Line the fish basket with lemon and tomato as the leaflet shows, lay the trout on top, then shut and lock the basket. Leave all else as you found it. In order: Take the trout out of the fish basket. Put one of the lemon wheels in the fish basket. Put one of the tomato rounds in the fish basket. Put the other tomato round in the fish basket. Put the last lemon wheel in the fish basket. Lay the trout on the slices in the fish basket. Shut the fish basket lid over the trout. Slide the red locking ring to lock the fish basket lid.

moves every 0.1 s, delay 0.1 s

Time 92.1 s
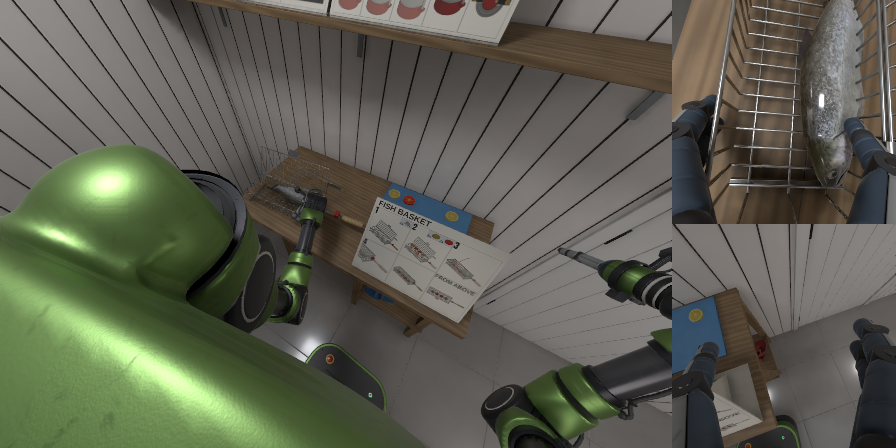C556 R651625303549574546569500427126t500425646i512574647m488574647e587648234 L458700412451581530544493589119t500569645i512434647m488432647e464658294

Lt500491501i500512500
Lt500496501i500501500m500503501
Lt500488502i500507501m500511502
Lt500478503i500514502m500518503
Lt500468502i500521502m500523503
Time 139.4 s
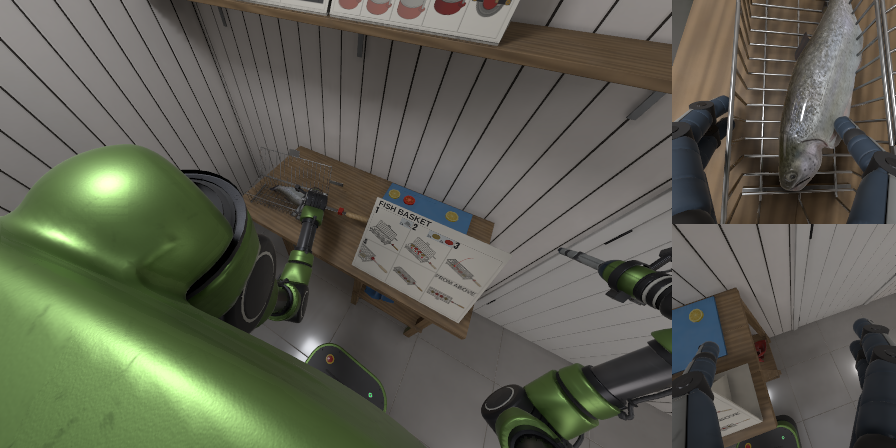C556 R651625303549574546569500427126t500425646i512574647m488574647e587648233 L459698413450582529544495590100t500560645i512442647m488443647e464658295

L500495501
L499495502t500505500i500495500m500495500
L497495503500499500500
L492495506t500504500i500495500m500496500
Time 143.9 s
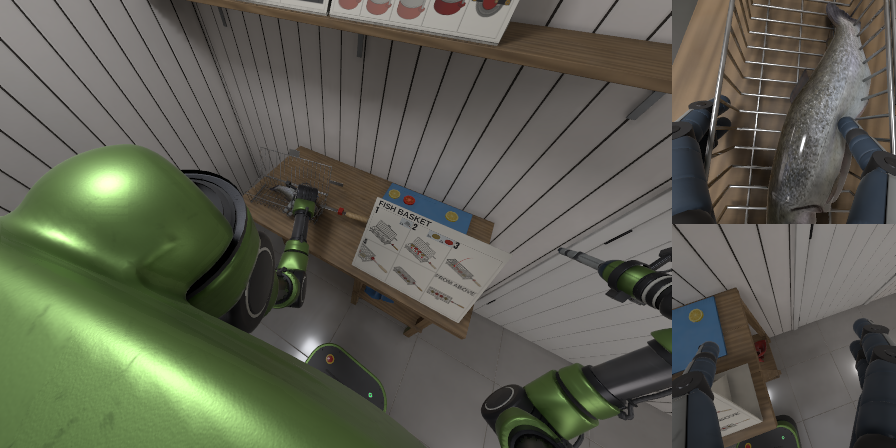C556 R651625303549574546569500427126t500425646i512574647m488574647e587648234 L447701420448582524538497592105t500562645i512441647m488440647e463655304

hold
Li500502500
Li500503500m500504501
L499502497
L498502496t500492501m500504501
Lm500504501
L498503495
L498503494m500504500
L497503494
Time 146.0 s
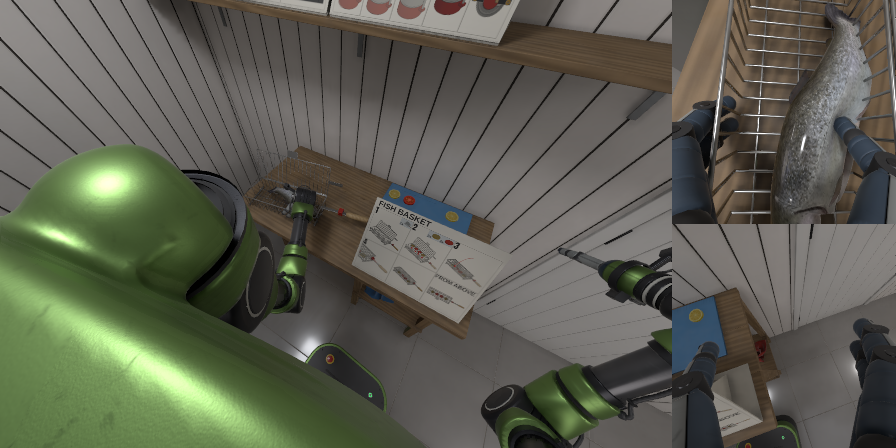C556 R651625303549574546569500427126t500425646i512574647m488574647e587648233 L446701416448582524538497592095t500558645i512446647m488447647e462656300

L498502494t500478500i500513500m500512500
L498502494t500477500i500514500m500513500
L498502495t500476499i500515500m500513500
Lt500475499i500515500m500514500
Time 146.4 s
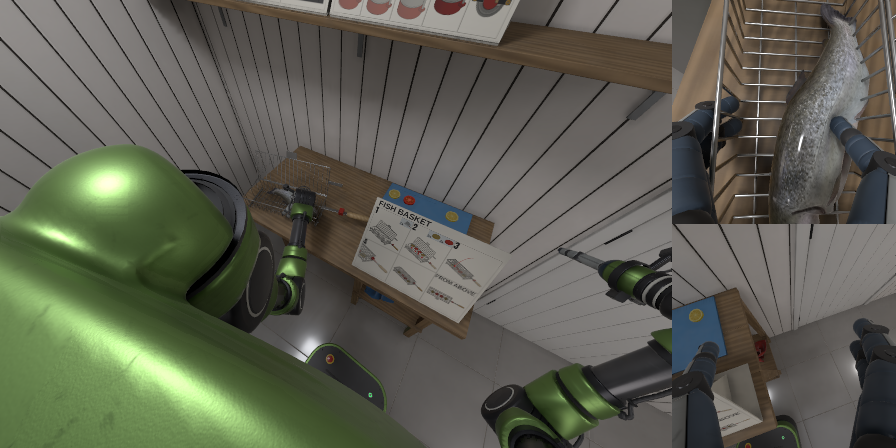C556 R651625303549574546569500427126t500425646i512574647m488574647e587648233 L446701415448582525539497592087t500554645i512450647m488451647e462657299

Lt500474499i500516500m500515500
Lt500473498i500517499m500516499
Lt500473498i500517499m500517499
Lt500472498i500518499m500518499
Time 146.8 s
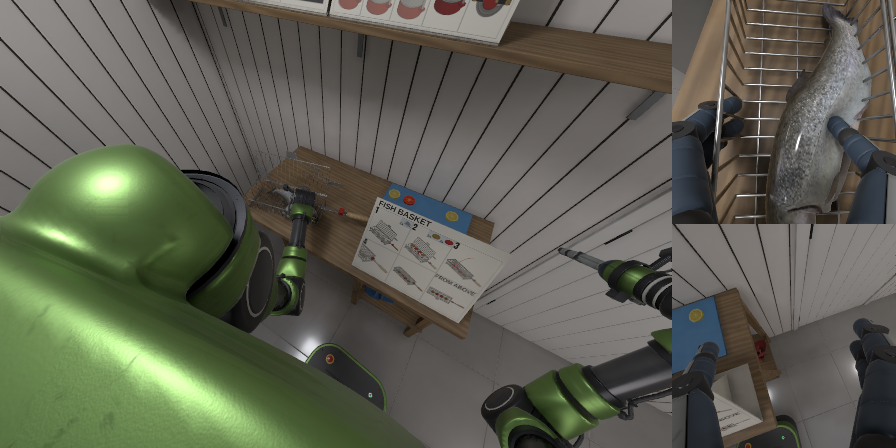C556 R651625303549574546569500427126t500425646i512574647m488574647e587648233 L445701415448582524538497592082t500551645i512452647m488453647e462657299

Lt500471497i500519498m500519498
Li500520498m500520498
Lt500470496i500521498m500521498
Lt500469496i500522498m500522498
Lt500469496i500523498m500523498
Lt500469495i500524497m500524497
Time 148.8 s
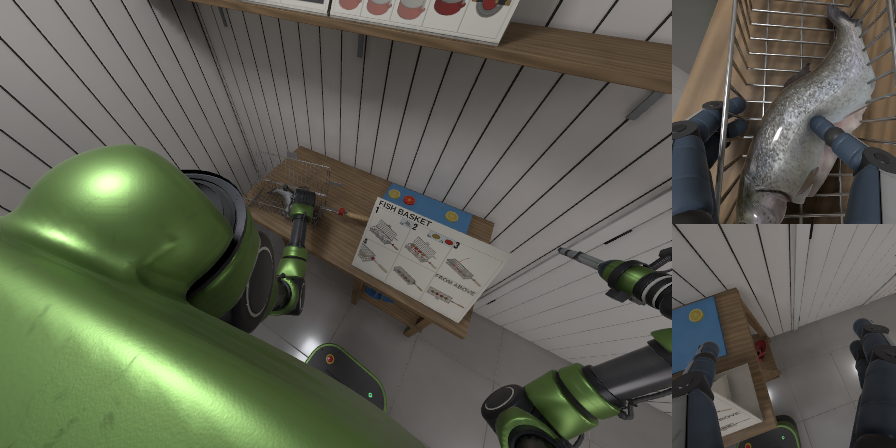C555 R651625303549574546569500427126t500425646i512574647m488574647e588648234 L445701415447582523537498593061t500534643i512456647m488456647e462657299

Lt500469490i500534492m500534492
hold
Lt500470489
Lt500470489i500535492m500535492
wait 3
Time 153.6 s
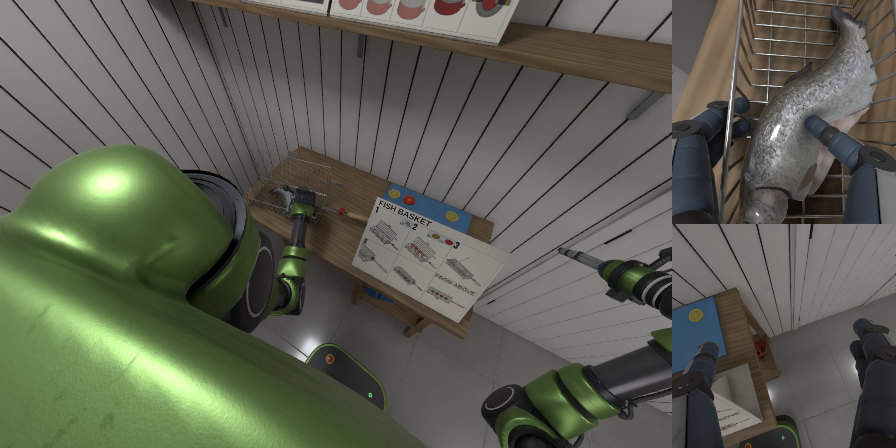C555 R651625303549574546569500427126t500425646i512574647m488574647e588648234 L445701415447582523537498593052t500529643i512459647m488460647e462657299

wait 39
Li500534491
hold
hold
hold
hold
hold
hold
hold
hold
hold
hold
hold
hold
hold
hold
Lm500534491
hold
hold
hold
hold
hold
hold
hold
hold
hold
hold
Lt500471489i500534491m500534491
hold
hold
hold
hold
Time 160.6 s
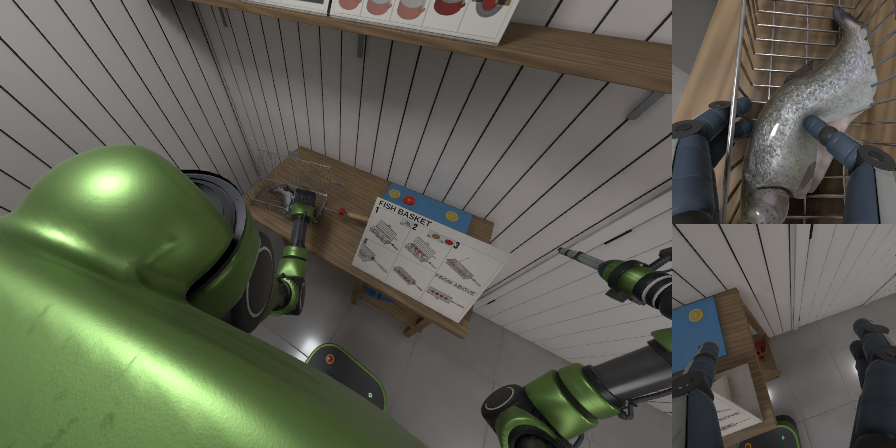C555 R651625303549574546569500427126t500425646i512574647m488574647e588648234 L445701415447582523538498593049t500527643i512461647m488461647e462657299

hold
hold
hold
hold
hold
hold
hold
hold
hold
hold
hold
hold
hold
hold
hold
hold
hold
hold
hold
hold
hold
hold
hold
hold
hold
hold
hold
hold
hold
hold
hold
Li500534490m500534490
hold
hold
hold
hold
hold
hold
hold
hold
hold
hold
hold
hold
hold
hold
Lt500471488
hold
hold
Lt500472489
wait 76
L500501499i500533491m500533491
L500500499t500482494i500525494m500525494
L500499499t500499501i500511498m500511498
Lt500511502i500501499m500501499
L501499500t500512502i500499499m500498499
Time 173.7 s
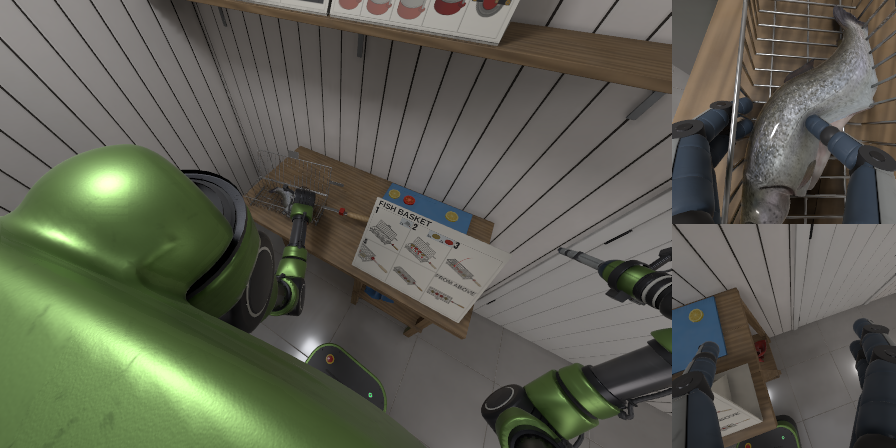C556 R651625303549574546569500427126t500425646i512574647m488574647e588648234 L445701414447582523538498593054t500532644i512461647m488462647e462657299

Lt500509501i500499499
L500500500t500508501i500497500m500497500
Lt500508501i500496500m500495500
L499500501t500507500i500495499m500494500
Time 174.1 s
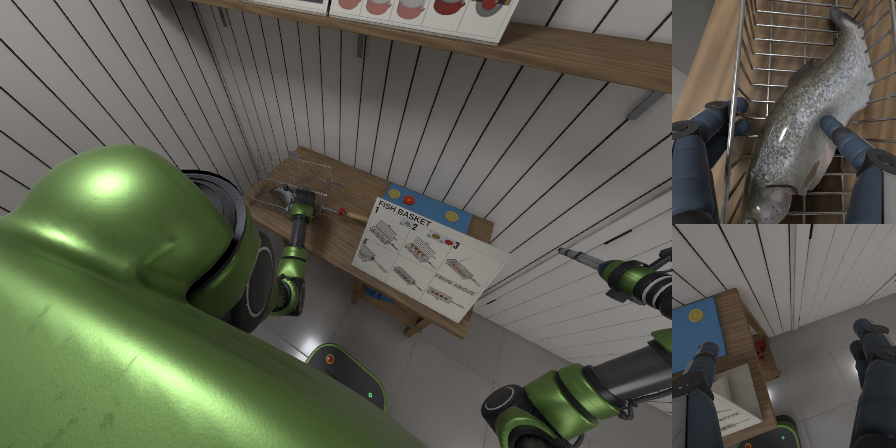C556 R651625303549574546569500427126t500425646i512574647m488574647e587648234 L445700415448582524539497592071t500546645i512457647m488458647e462657298

L499501502t500507500i500494499m500492500
Lt500504500i500494499m500496500
L499500501t500505500i500495500m500496500
Li500498501
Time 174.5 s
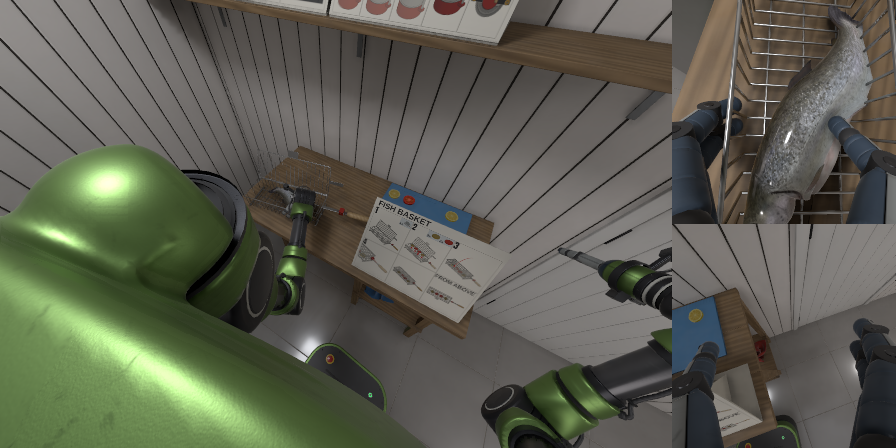C556 R651625303549574546569500427126t500425646i512574647m488574647e587648233 L446700415448582524538498592085t500553645i512451646m488452647e462657299

L499499500t500504500i500497501m500496500
L498498500
L498497500t500504500i500496500m500494500
L498497499
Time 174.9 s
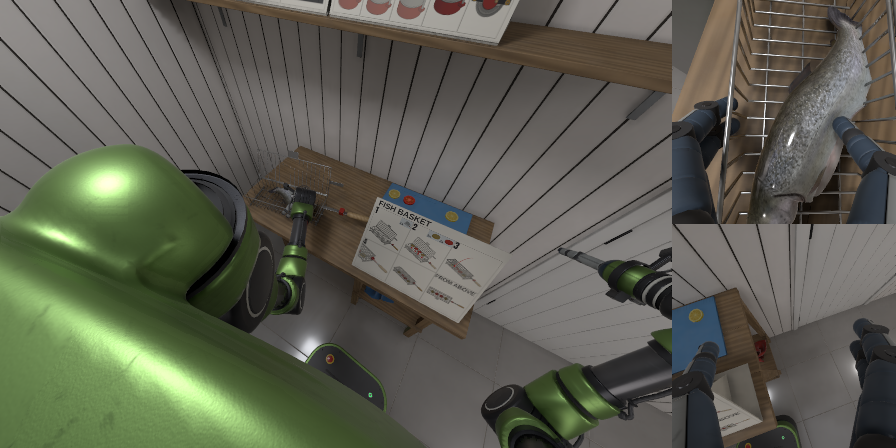C556 R651625303549574546569500427126t500425646i512574647m488574647e587648234 L446700415448582524538498592093t500558645i512448647m488448647e462657299

L499496499t500504500i500495500m500494500
L499496499i500496500
L499496499t500504500i500494500m500495500
L500496500
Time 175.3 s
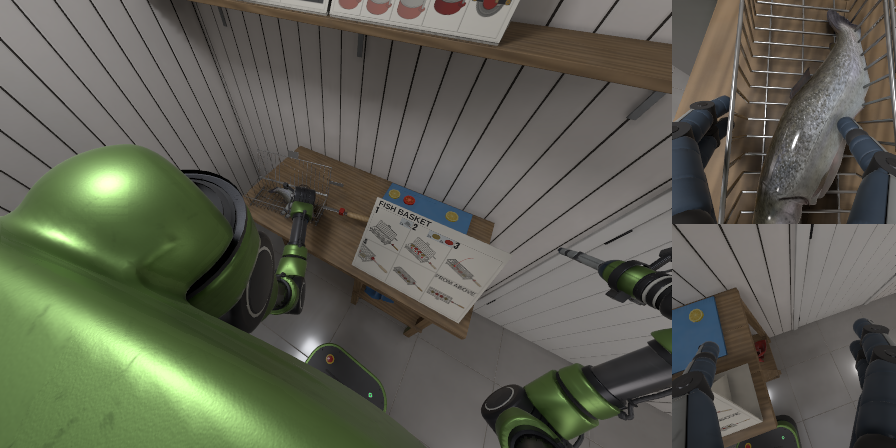C556 R651625303549574546569500427126t500425646i512574647m488574647e587648233 L446699415448582523538498592103t500563645i512443647m488442647e462657299

L500496501t500505500i500494500m500495500
L501496502m500496500
L500495503i500495500m500495500
L497495504t500500501m500496500
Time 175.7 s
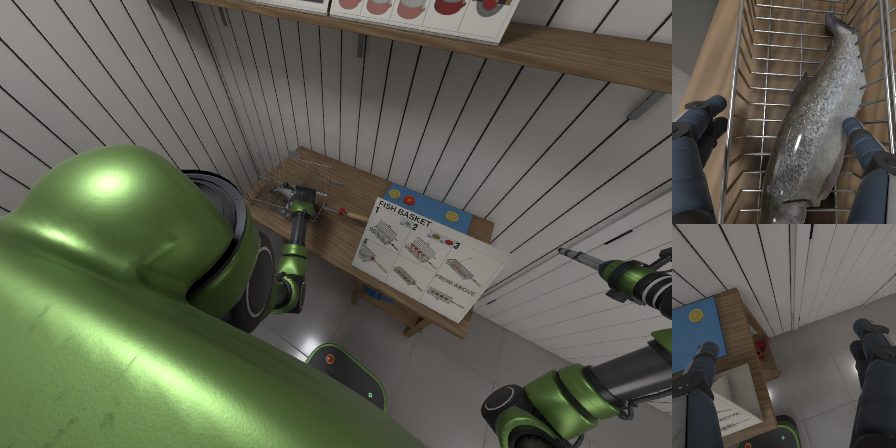C556 R651625303549574546569500427126t500425646i512574647m488574647e587648233 L446698416448582523538498592114t500568645i512437647m488437647e462656300

L492494505t500500501i500496500m500496500
L484494508501499499500
L476493510
L468493513502498499500
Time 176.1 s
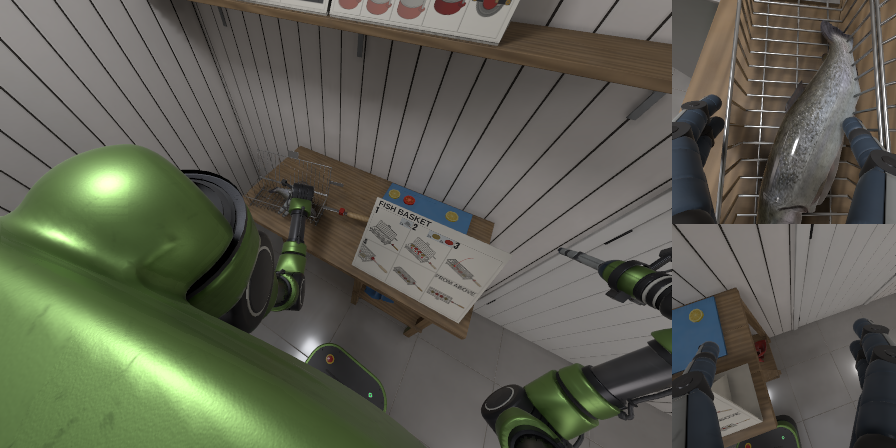C556 R651625303549574546569500427126t500425646i512574647m488574647e587648233 L443697418448582523538498593119t500568646i512432647m488433647e462656301

L464493514502498499500
L464494513502498499500
L470495510502498499500
L480497506
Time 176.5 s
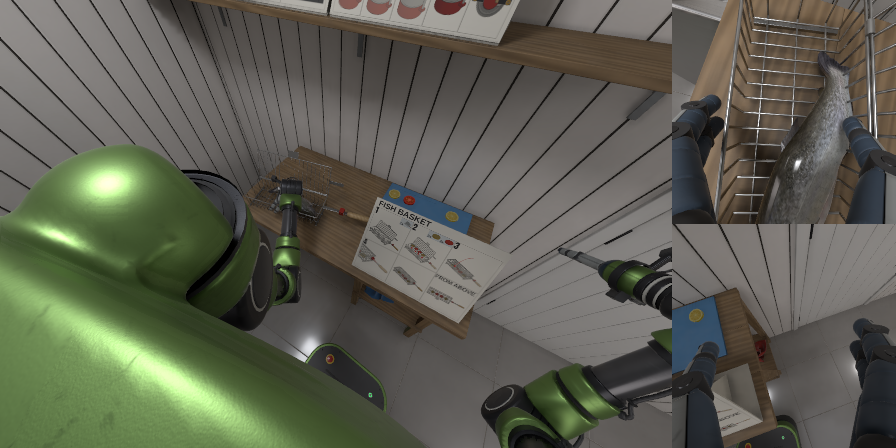C556 R651625303549574546569500427126t500425646i512574647m488574647e587648233 L433695422448582524536496593119t500568646i512432647m488433647e460655305

L489497503
hold
hold
hold
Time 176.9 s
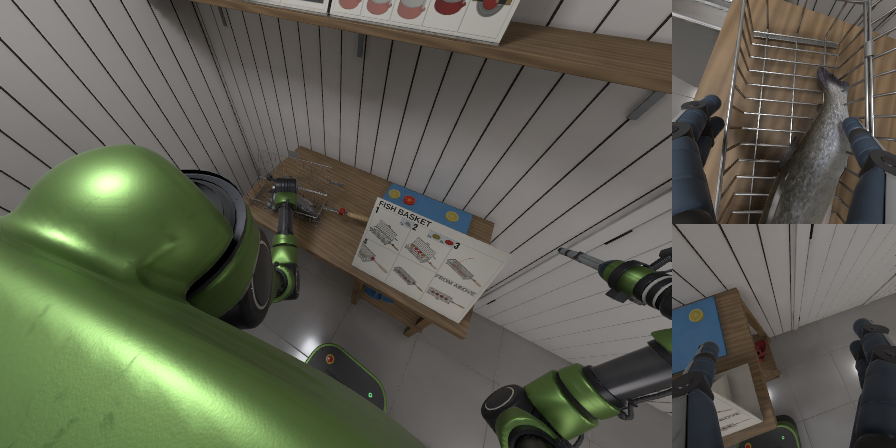C556 R651625303549574546569500427126t500425646i512574647m488574647e587648233 L429694423448582524535495594119t500568646i512432647m488433647e458654307

hold
L504505497
L508510496500499501500
L508516496
L505516497499500501500
L503515498499500501500
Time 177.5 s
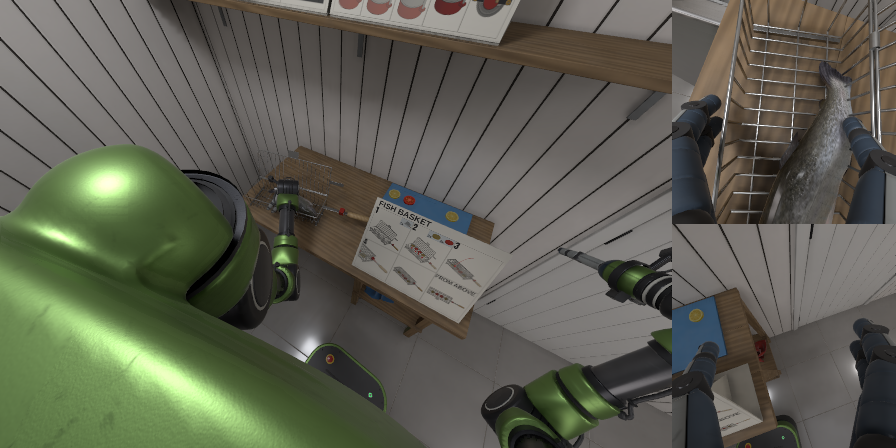C556 R651625303549574546569500427126t500425646i512574647m488574647e588648233 L431697423448582523534495594119t500568646i512432647m488433647e459654306

L501512499t500497500i500503500m500503500
L501510499t500494501i500505501m500505501
L501509499498500500500t500498500i500502500m500502500
Lt500497501i500501500m500502500
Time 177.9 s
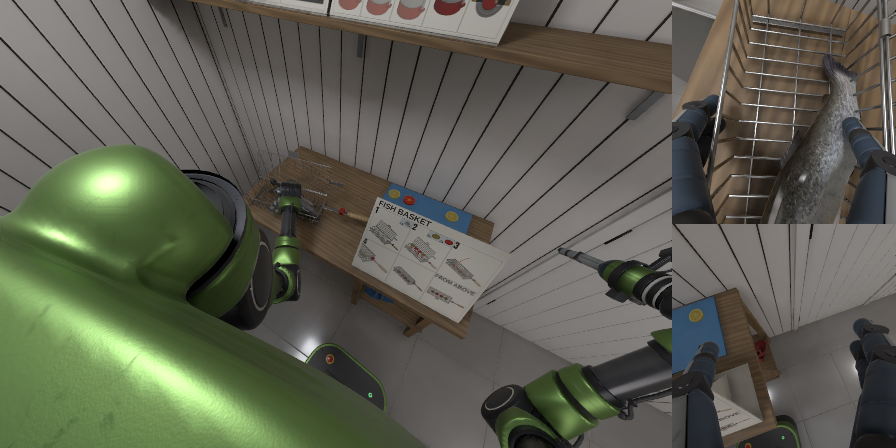C555 R651625303549574546569500427126t500425646i512574647m488574647e587648234 L431700423447581524534494594116t500567646i512435647m488435647e459654307

L500507499t500494502i500503501m500504501
Lm500504501
hold
Lt500495501i500502500
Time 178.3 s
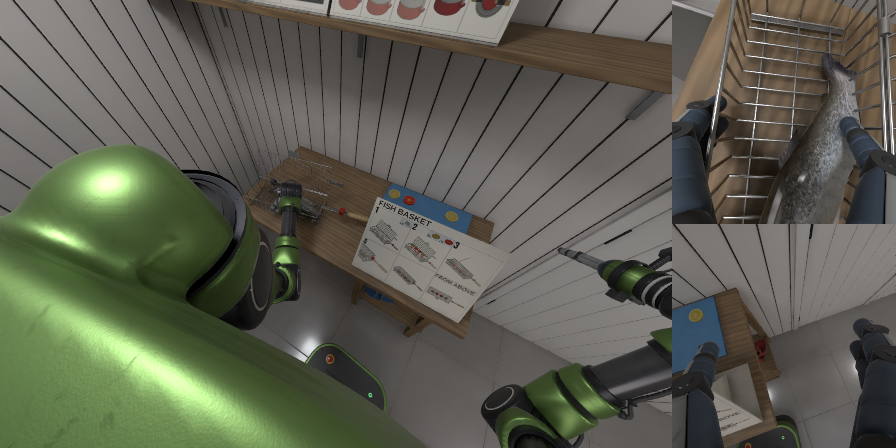C555 R651625303549574546569500427126t500425646i512574647m488574647e587648234 L432700424447581525534494594111t500565646i512438648m488437647e459654307

hold
hold
Lt500495501m500503501
Li500501500
Lt500495501m500504501
Lt500495501
hold
Lt500494501
hold
L500506499i500501500
Lm500504501
hold
Lt500494501i500501500
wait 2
Li500501500m500504501
Lt500494501
Lm500505500
Li500501500
Lt500494501
Lt500493501i500502500m500504501
hold
Lt500493501i500503500m500505501
Lt500493501
hold
Lt500493501i500503500m500505501
Lt500492501
Lm500505501
Li500503500m500506501
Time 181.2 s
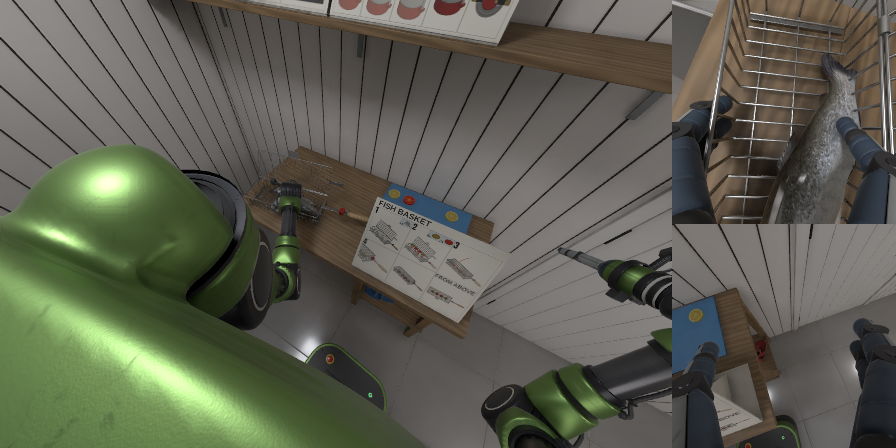C555 R651625303549574546569500427126t500425646i512574647m488574647e587648234 L432700424447582524534494594100t500560645i512444647m488442646e459654308

Lt500492501
Li500503500
Li500503500m500506501
Lt500491501
Li500504500m500506501
Lm500506501
Lm500507501
Lt500490502i500504501
Lt500489502i500505501m500508501
Lt500488502i500506501m500509501
Lt500487501i500507500m500509501
Lt500486501m500510501
Lt500485501i500508500m500510501
Lt500484501i500509501m500512501
Lt500483501i500510501m500513501
Lt500482501i500512501m500513501
L499506498t500481501i500513501m500514501
Lt500481500i500514500m500515501
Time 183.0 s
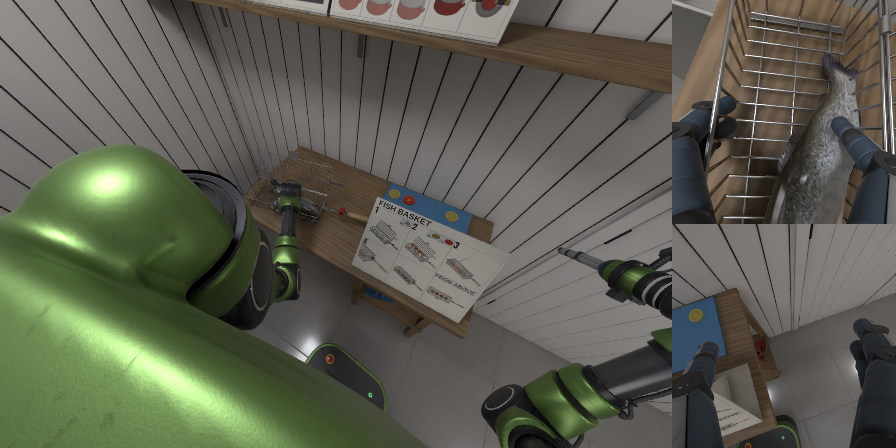C555 R651625303549574546569500427126t500425646i512574647m488574647e587648234 L432700424447582524534494594092t500555645i512447647m488446646e459654308

Lt500481500i500514500m500515501
L500506498t500480500i500515500m500516501
Lt500480499i500517500m500518500
L500506499t500501500i500502500m500503500
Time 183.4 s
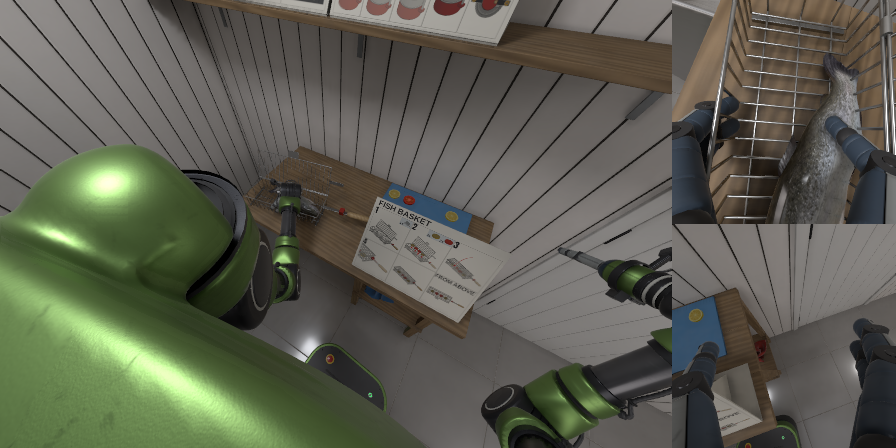C555 R651625304549574546569500427126t500425646i512574647m488574647e587648234 L431700424447582524534494594083t500549645i512449647m488449646e459654308

L500506499t500494500i500504500m500505500
Lt500486500i500510500m500511501
Lt500476498i500517500m500518500
Lt500470496i500522499m500523499
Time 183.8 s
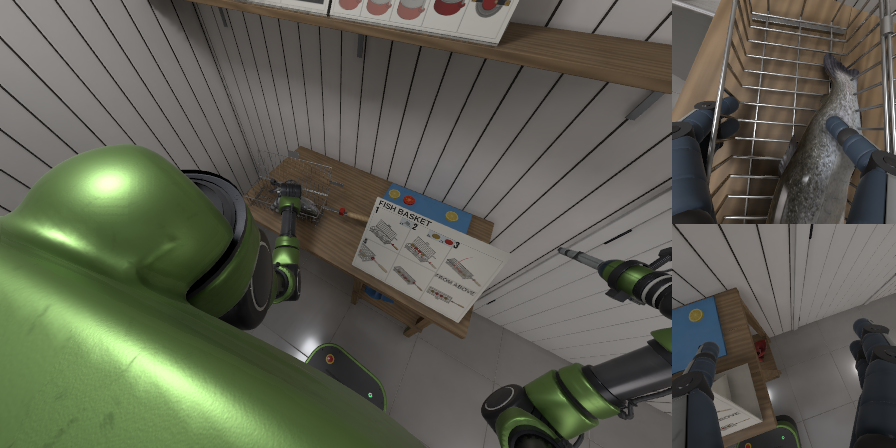C555 R651625303549574546569500427126t500425646i512574647m488574647e588648234 L431700424447581524534494594084t500550645i512449646m488448646e459654307

Lt500473497i500521499m500522500
Lt500509501i500501500m500502500
Li500491500m500492501
Li500487500m500489500
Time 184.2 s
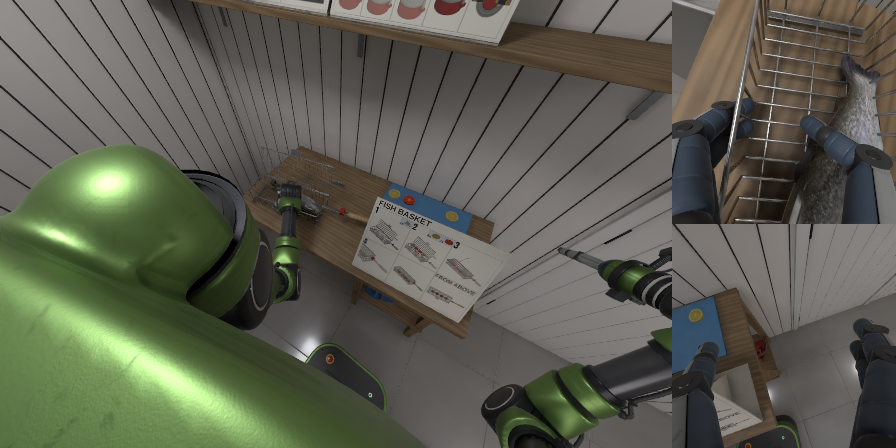C556 R651625303549574546569500427126t500425646i512574647m488574647e588648234 L432701423447582523534496594046t500527643i512464646m488463646e459654307

Li500493500
Lt500507500i500498500m500498500
Lt500506500i500501500m500501500
hold
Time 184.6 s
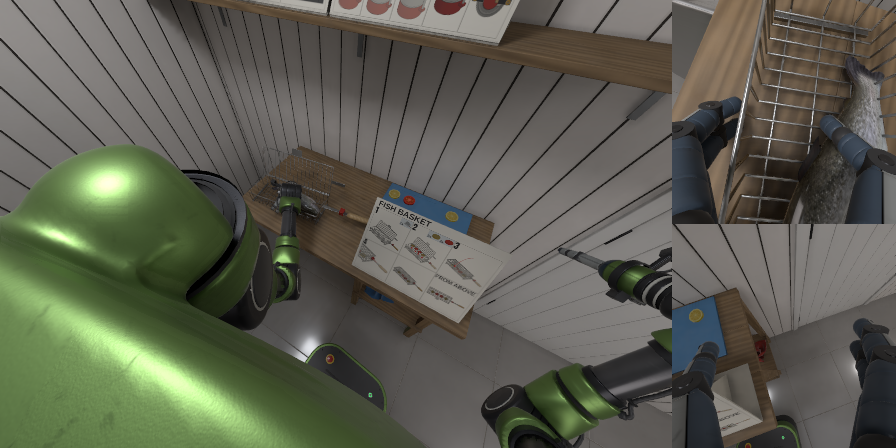C556 R651625303549574546569500427126t500425646i512574647m488574647e588648234 L431701423447582522534497594076t500545645i512452647m488453646e459654307

Lt500499500
L500500499t500490499i500506500m500506500
Lt500497500i500503500m500503500
Lt500490499i500510500m500510500
Lt500498500i500501500m500501500
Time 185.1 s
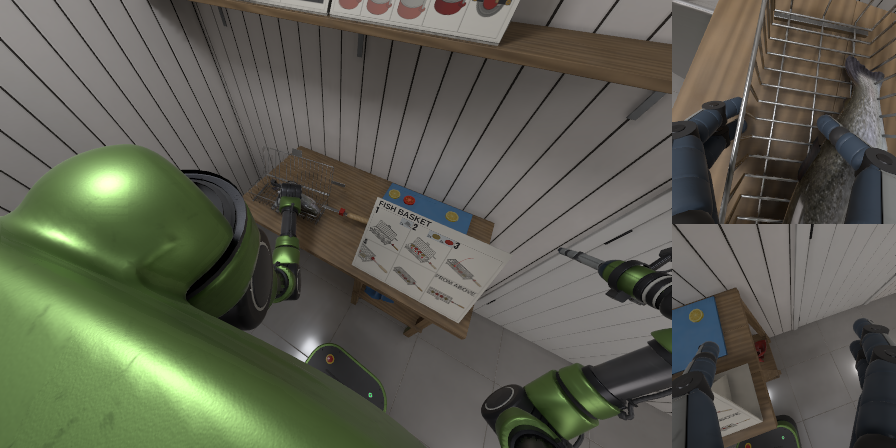C556 R651625303549574546569500427126t500425646i512574647m488574647e587648233 L432702423447582522534497594067t500541645i512456646m488457647e459654307

L499499498t500501500i500502500m500501500
Lt500502501i500502500m500501500
hold
L499499498t500499500i500501500m500501500
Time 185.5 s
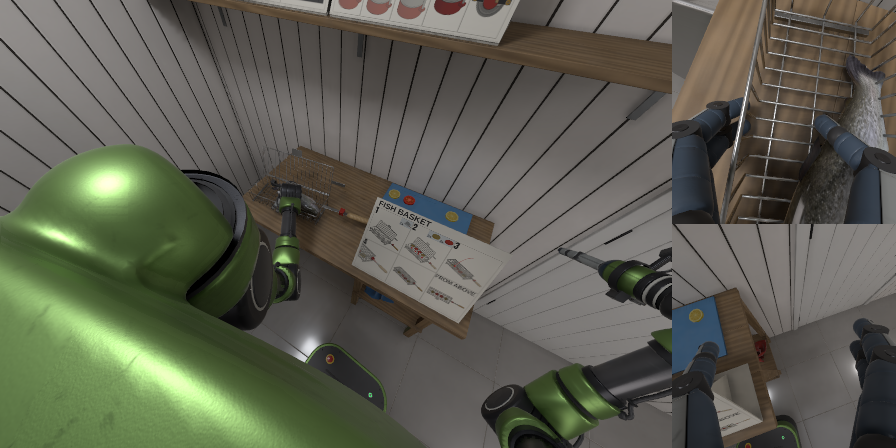C556 R651625303549574546569500427126t500425646i512574647m488574647e587648233 L431702422447582522534497594063t500540645i512460647m488460647e459654307

Lt500490498i500506499m500506499
L499499497t500497500i500503500m500503500
Lt500496500i500505500m500505500
L499499497t500497501i500505501m500505501
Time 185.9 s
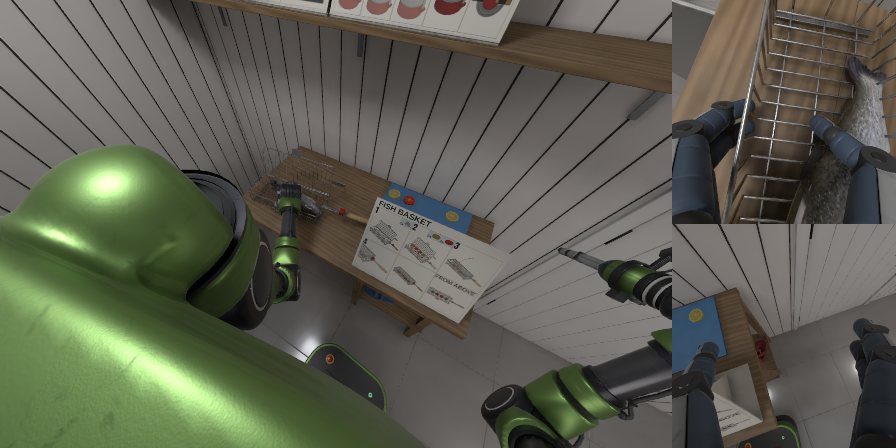C556 R651625303549574546569500427126t500425646i512574647m488574647e587648233 L431702422447582522534497594053t500534645i512464646m488464646e459654306

Lm500505500
Lt500493500i500508500m500508500
Lt500488500i500512500m500512500
Lt500488500i500513500m500512500
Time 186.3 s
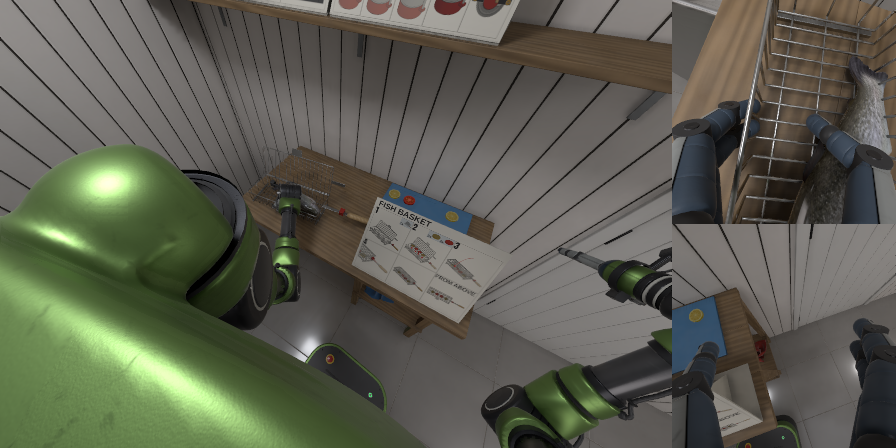C556 R651625303549574546569500427126t500425646i512574647m488574647e587648233 L431702422447582522534497594042t500530646i512470647m488470647e459654306

L500499499t500493499i500502499m500502499
Lt500494497i500506497m500507497
Lt500484492i500513494m500514494
Lt500474485i500523490m500524490
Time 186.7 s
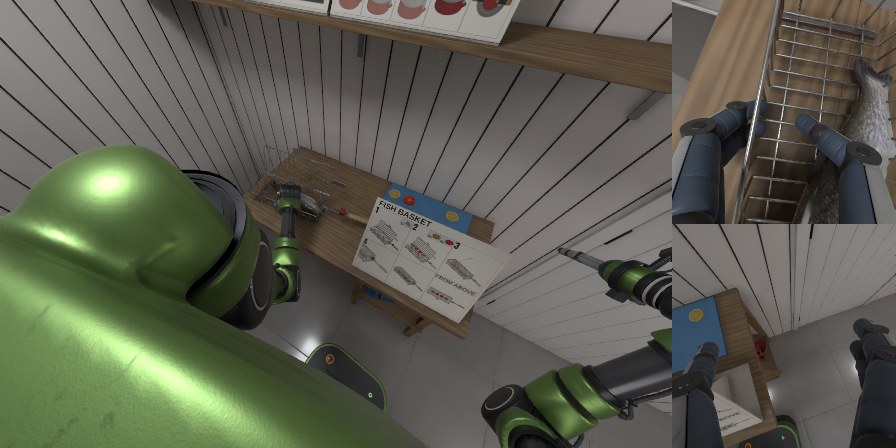C556 R651625303549574546569500427126t500425646i512574647m488574647e588648233 L431702421447582522534497594025t500518644i512477646m488475646e459654306

Li500521491m500523491
Lt500488493i500514494
Lt500492499i500512497m500513497
Lt500498503i500507500m500507500
